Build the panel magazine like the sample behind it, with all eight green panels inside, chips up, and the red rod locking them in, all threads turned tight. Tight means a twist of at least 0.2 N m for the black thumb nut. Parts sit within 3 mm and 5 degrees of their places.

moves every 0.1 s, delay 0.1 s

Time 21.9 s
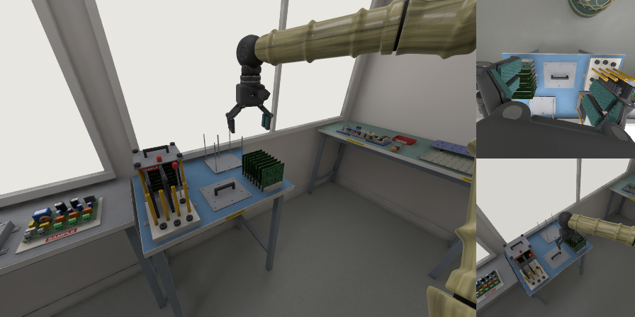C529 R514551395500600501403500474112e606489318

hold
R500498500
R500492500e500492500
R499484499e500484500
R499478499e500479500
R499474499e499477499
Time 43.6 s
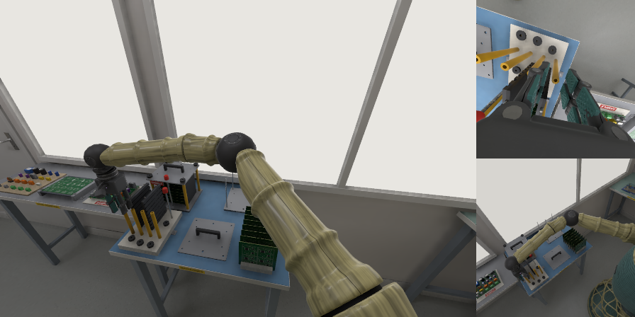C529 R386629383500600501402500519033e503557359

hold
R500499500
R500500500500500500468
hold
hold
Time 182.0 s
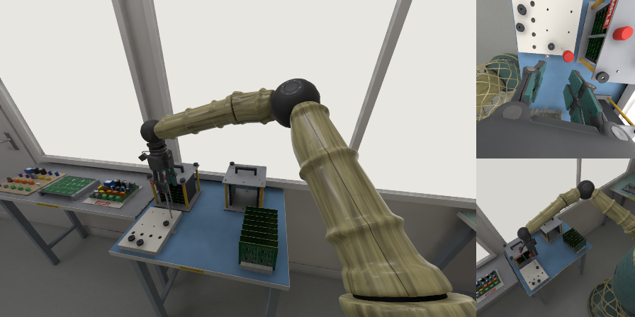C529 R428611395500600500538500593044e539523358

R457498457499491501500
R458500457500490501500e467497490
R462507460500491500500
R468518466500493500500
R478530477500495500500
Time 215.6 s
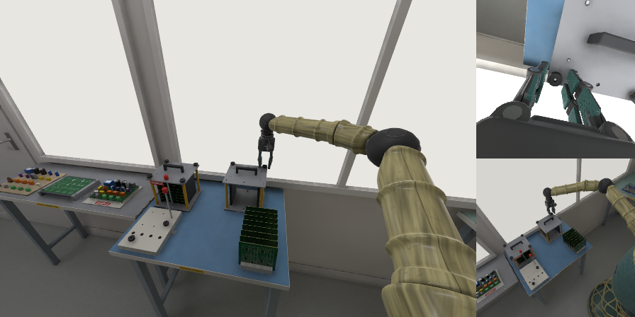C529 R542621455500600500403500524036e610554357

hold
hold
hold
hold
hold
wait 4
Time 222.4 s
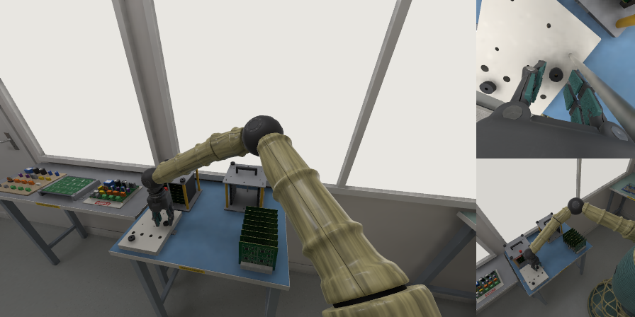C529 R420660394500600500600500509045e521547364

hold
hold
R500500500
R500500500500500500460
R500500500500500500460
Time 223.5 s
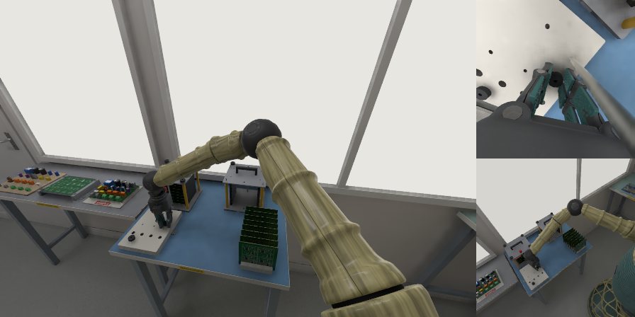C529 R420663395500600500600500509023e521549364

R500490499
R500479500
R500463500
R500452499
R500442500
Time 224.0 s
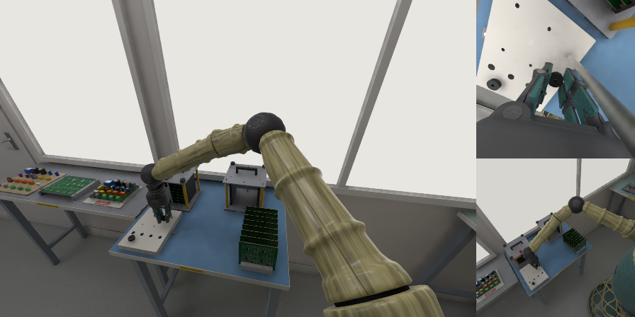C529 R420652394500600500600500509023e522544363

R500439500
R499437501e508468489
R501439501500498500500
R505448503500491500500
R512460505499483500500
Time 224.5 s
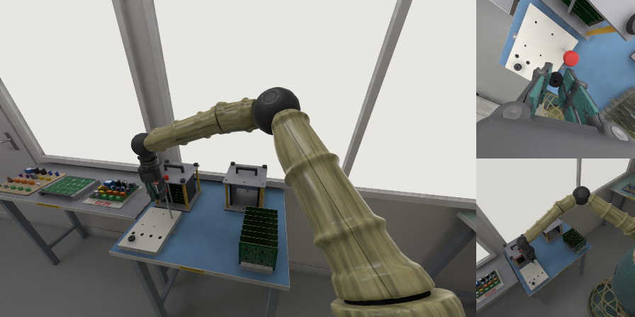C529 R420620395500600501599500512023e528528358

R519478509499473500500
R524492512500465500500
R526499512500462500500
R526499512500462500500
R526500512500461500500
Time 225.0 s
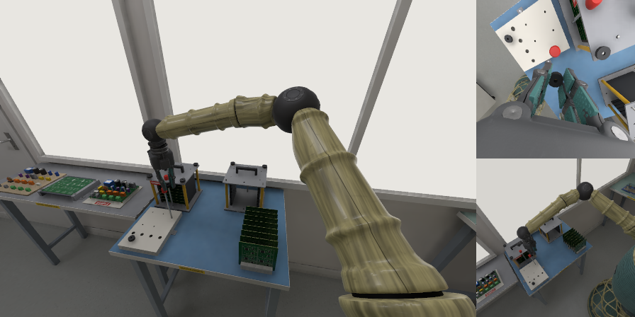C529 R431611400499600500577500563023e541528360

R526499512500461500500
R526499512500461500500
R527499512500461500500
R527499512500461500500
R526498512500461500500
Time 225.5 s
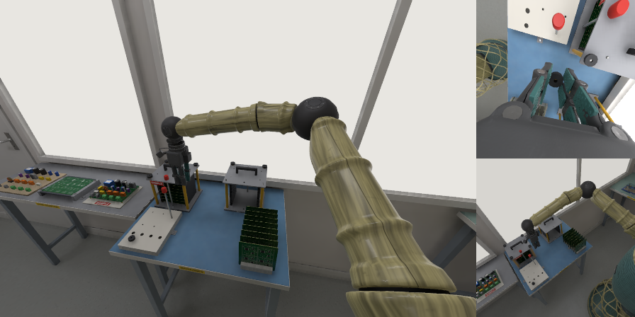C529 R446611406499600500516500599023e556534364

R526499512500461499500
R526499512500461499500
R526498512500461500500
R526498511500461500500
R526499511500461500500
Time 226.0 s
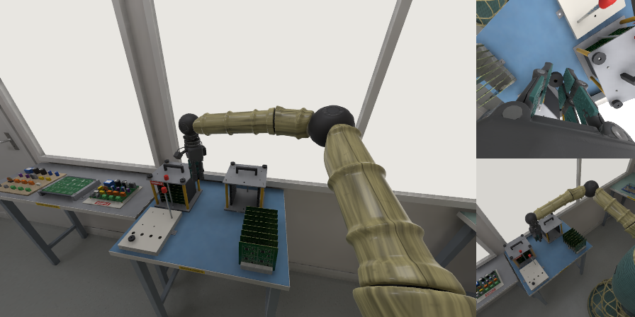C529 R460610413500600500446500584023e569540365

R525499511500461500500
R525499512500461500500
R526498512500461500500
R527498512500461500500
R526499512500461500500
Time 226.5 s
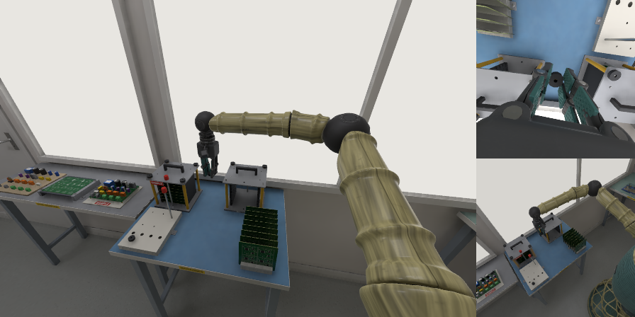C529 R474609419500600500404500527023e580545365

R526499512500461500500
R525498511500462500500
R523498510500466500500
R518500508500472500500
R511504505500482499500
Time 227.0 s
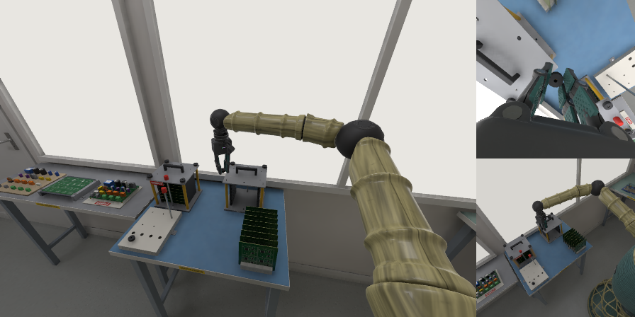C529 R488609425499600500408499461023e590550364

R504506502501491499500
R501504500
hold
hold
hold
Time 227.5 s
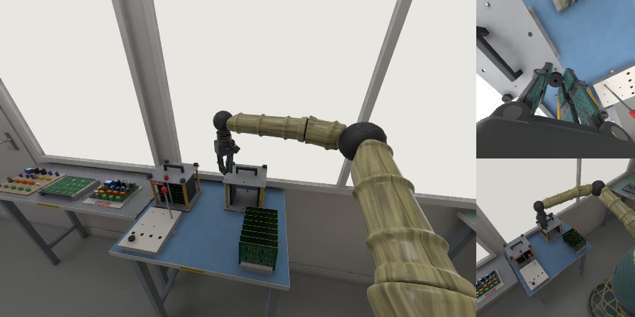C529 R490611426500600501414501449023e593551364

R499500500
hold
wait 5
R500507500
R500514500
R499517501
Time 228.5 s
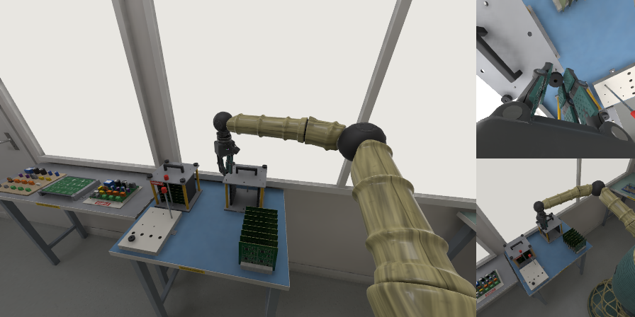C529 R490613426500600500414501450023e593552364

R499515501
R500513500
R500510499
R500507499
R500505500
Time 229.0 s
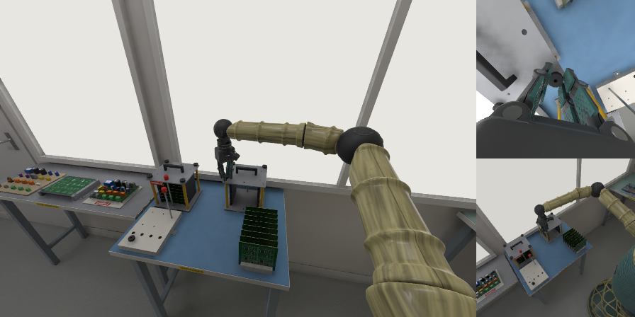C529 R490620426500600501414500450023e593555365

hold
hold
hold
R499502499
R499505499500503500500
R500504500500521500500
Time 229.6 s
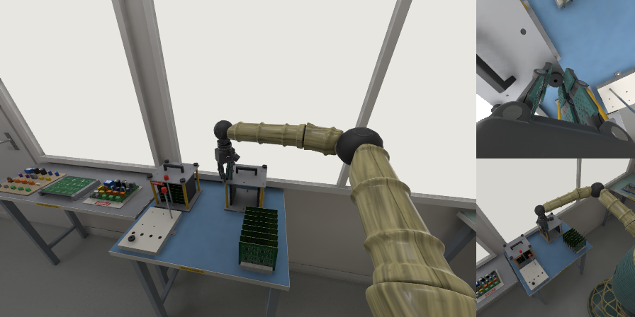C529 R490621426500600501414500450023e593556365

R499501500500541500500
R499501500500551500500e498497500
R499501500500553500500
R500501500500552500500
R500501500500553500500
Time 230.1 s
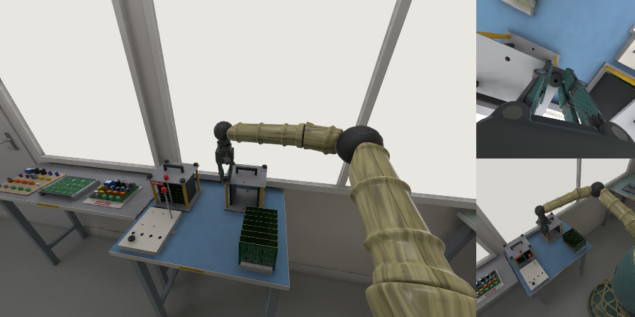C529 R490622426500600500401500516023e592554364

R499501500500548500500
R499501500500529500500
R499501500500510500500
hold
hold
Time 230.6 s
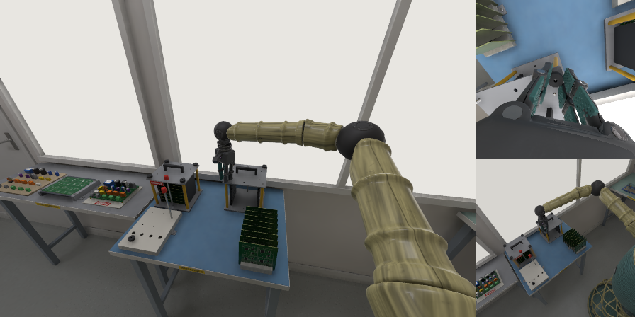C529 R490622426500600500432500573023e591551364

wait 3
R499502500500499500510
R499502500500499500505
R499501500
R497498499
R491497493
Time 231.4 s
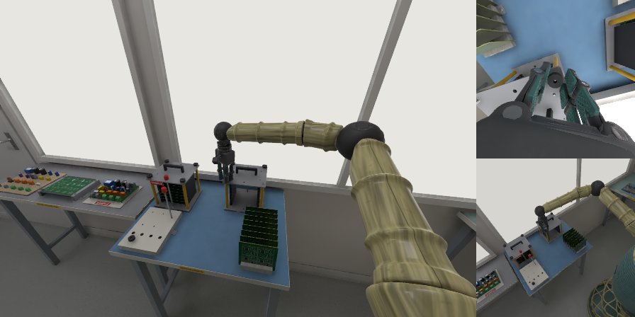C529 R490622426500600500431500573028e591551364

R487498487
R490499488
R498499494
R509500505
R516500513
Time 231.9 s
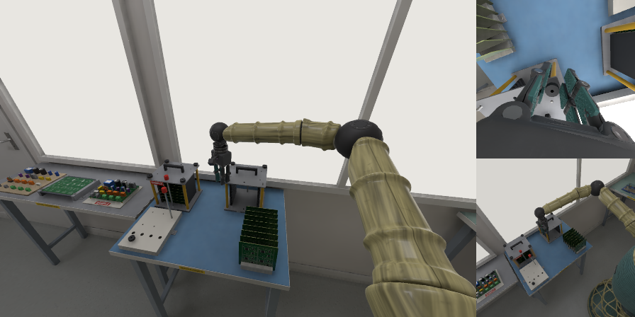C529 R486622422500600500431500573028e590550364

R519500517
R518500516
R510500511
R501499505
R491499495
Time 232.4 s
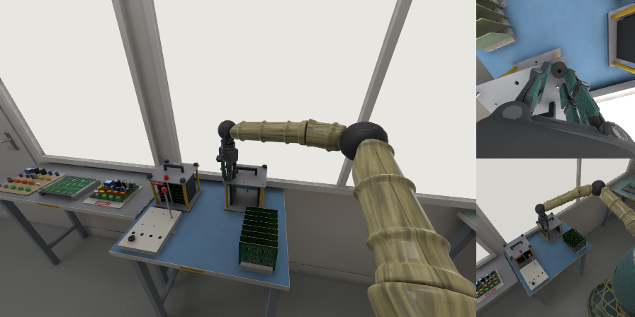C529 R494622430500600500431500573028e593551363

R484499486
R480499482
R481500483
R490500488
R498500494
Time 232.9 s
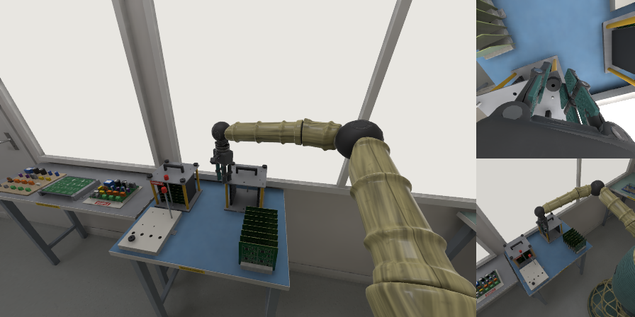C529 R487622424500600500431500573029e590550364

R508500505
R516500513
R519500517
R517500516
R509499511
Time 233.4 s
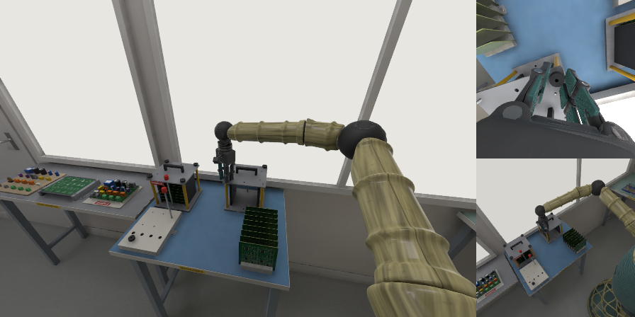C529 R491622427500600500431500573029e592550363

R501499504
R491500494e496503502
R485500487
R481500483
R482498484
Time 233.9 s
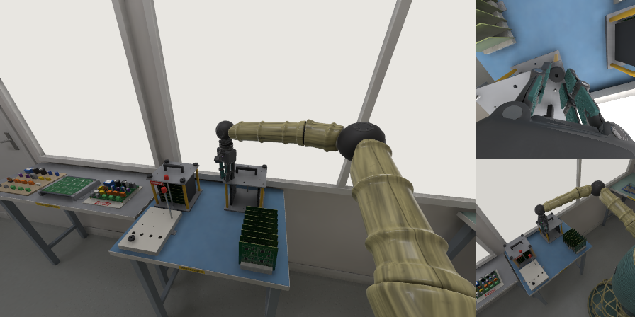C529 R491622427500600500431500573028e592551364

R490499488
R498499494
R509500504
R515500513
R519500517
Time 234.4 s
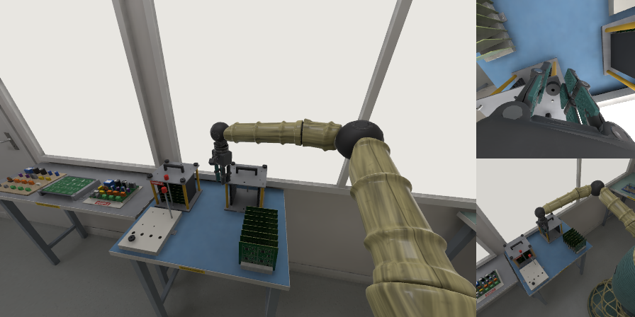C529 R488622423500600500431500572028e591550364

R518500516
R511500511
R502500505
R491500495
R484499487
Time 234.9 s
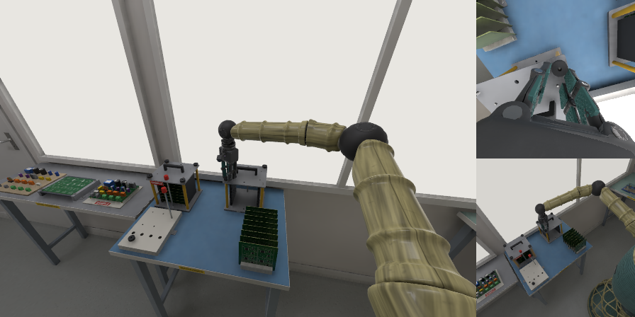C529 R494622430500600500431500573028e593551363

R480499483
R481499483
R489500488
R499500494
R508500505
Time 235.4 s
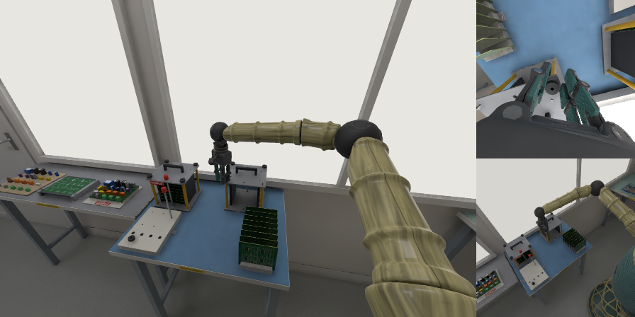C529 R486622423500600500431500573028e590550364

R513499513
R510500511
R504500504
hold
hold
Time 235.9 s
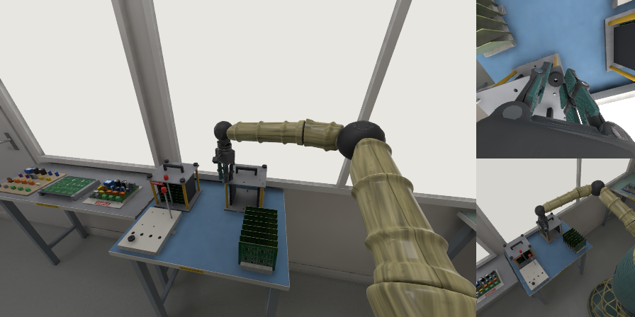C529 R490622426500600500431500573028e591550364

hold
hold
hold
hold
R498500500
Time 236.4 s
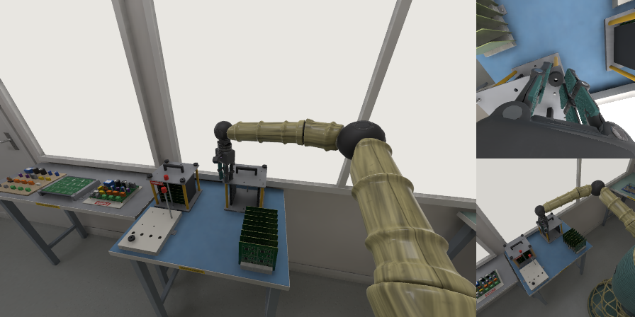C529 R490622426500600500431500573028e592550364

R496500500
R490500494
R487499488
R490499488
R497499494
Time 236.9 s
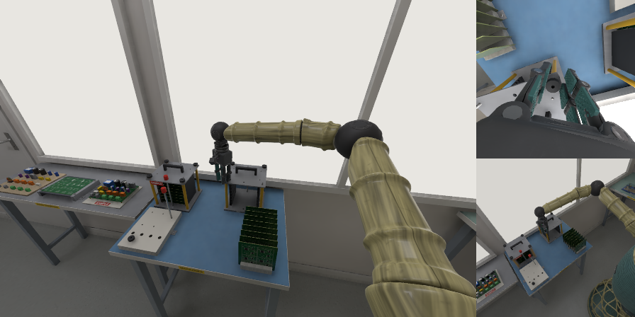C529 R486622423500600500431500573028e590550364

R508499504
R516500513
R519500517
R516500515
R509500511
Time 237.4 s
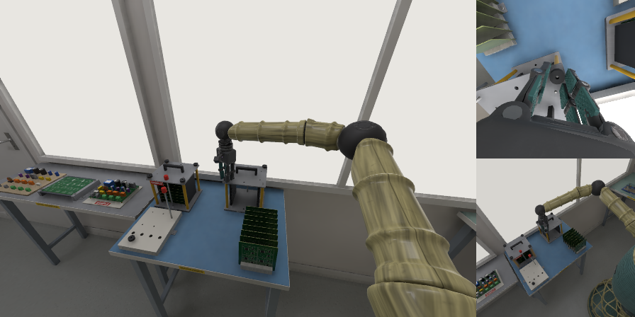C529 R492622428500600500431500573028e592550363

R501500505
R491500495
R484499487
R480499482
R480499482
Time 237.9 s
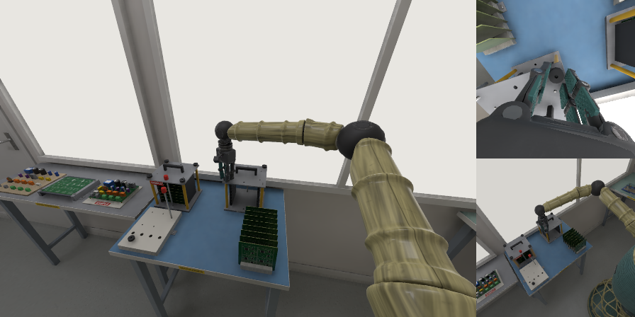C529 R490622427500600500431500573028e591550364

R489499488
R498499495
R509500504
R515500512e509506499
R518500517
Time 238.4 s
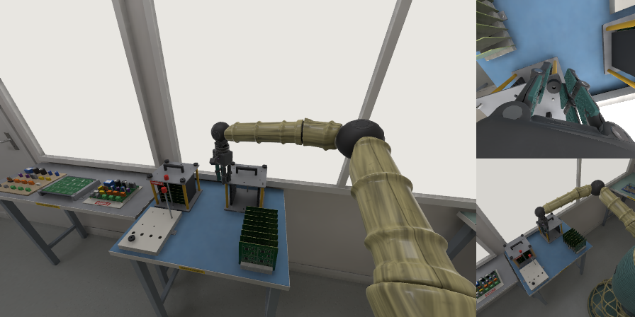C529 R488622424500600500431500573029e591549364

R517500516
R510500511
R501500505
R491500495
R484499487
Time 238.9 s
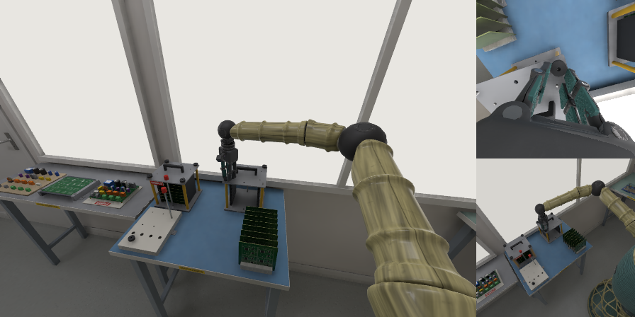C529 R493622430500600500431500573028e593552364

R480499483
R480499483
R488499487
R497499494
R508500505
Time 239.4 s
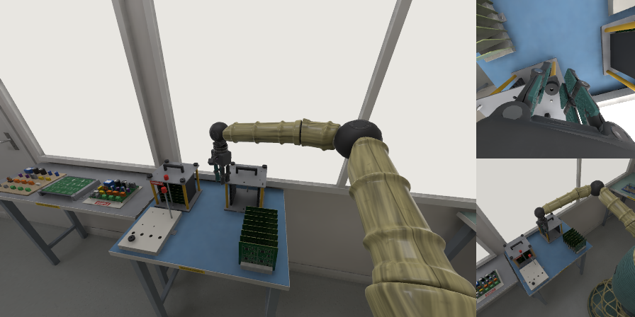C529 R486622422500600500431500573028e590550364

R513500513
R510500511
hold
hold
hold
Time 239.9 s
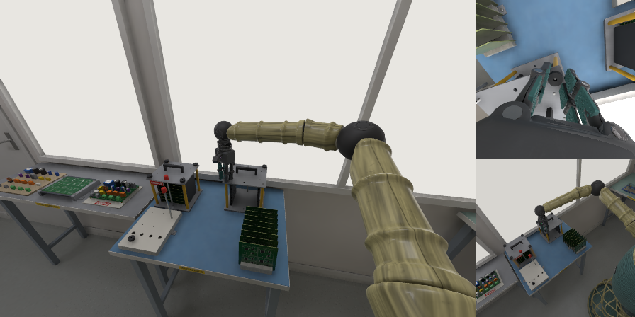C529 R490622426500600500431500573028e591551364

R501500500
hold
hold
R498499499
hold
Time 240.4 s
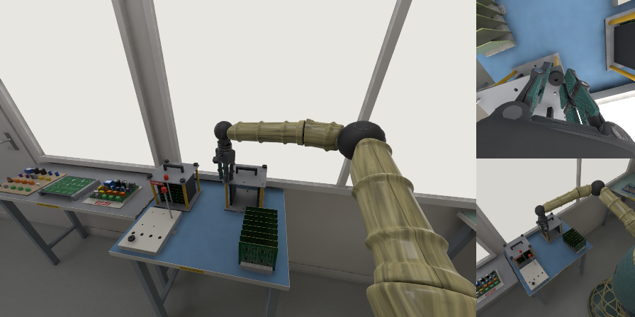C529 R490622426500600500431500573028e592551364

hold
R499500501
R497500501
R491500494
R485500488
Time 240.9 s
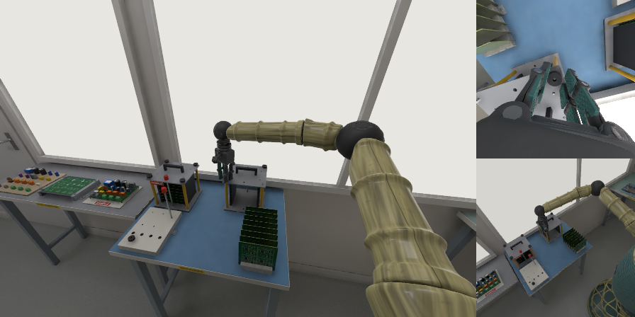C529 R489622426500600500431500573029e591551364

R488500488
R497500493
R508499503
R516499513
R519500517
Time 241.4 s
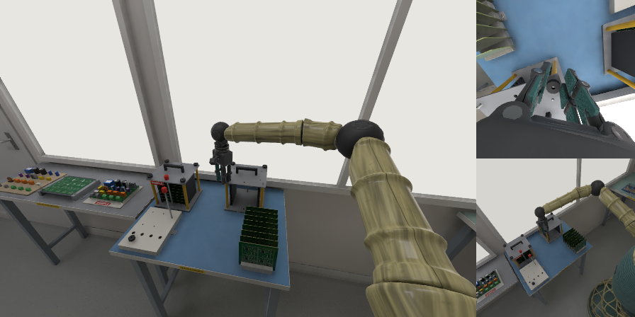C529 R488622424500600500431500573028e591550364

R517500516
R509500511
R501500505
R491500495
R484499488
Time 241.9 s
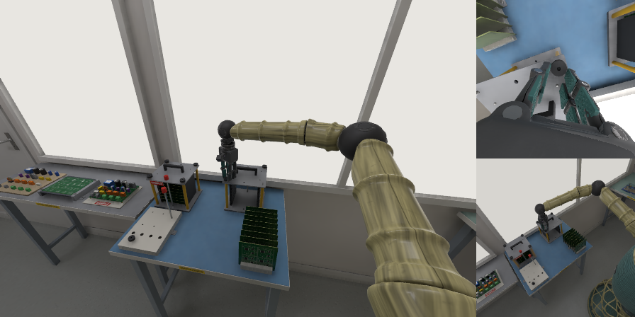C529 R493622430500600500431500573029e592551364

R479499483
R480499482
R488500487
R498499494
R508499504
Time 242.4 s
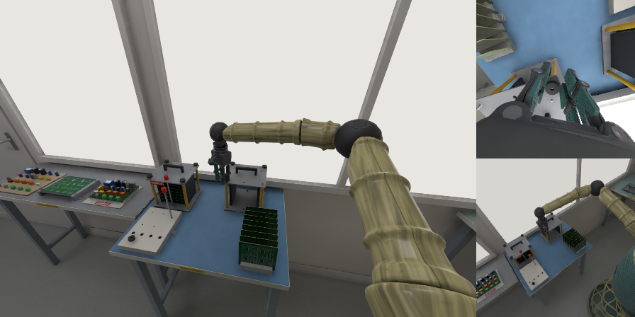C529 R486622423500600500431500573028e589549364

R516500512
R519500517
R517500516
R510500512e503506501
R500500505
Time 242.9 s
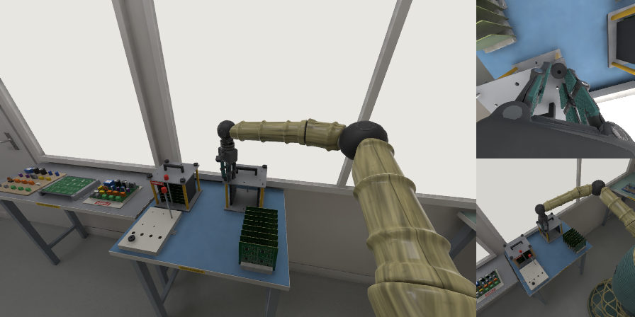C529 R494622429500600500431500573028e593550363

R490500495
R484499487
R480498483
R480499483
R489499487
